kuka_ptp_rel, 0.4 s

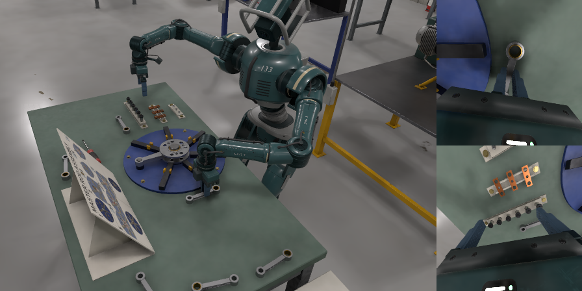R joints 117 79 -111 103 -84 94 -136, 408 -429 142, 0 0 -100, 36 93 0, 110. L joints 73 36 -77 84 76 -91 36, 524 191 23, 1 0 -100, 17 98 0, 14. Torso joints 405. Base. Camera 1131 926 955, -53 -59 -60, -77 64 4

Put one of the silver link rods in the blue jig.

R: PTP_REL {A1 0.20, A2 0.09, A3 0.12, A4 0.02, A5 0.08, A6 0.27, A7 -0.04}
L: PTP_REL {A1 2.72, A2 0.54, A3 -0.80, A4 1.24, A5 2.16, A6 -1.23, A7 0.70}
L: GRIP(0.1)
SET_torso({t1 -1.6})
